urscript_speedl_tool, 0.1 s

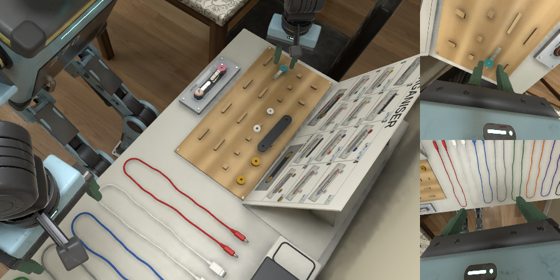R -188 541 141, 1 100 1, -53 1 -85, 110. L 206 772 628, 0 100 0, -94 0 35, 29. Base. Camera 813, 2 89 46, 100 -2 0

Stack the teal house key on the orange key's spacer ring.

speedl(in_tool([0.000, 0.000, 0.000, 0.00, 0.00, 0.00]), a=5) # right
rq_move(0) # right
speedl(in_tool([0.000, 0.000, 0.000, 0.00, 0.00, 0.00]), a=5) # left
rq_move(188) # left
set_base([0.000, 0.000, 0.00])
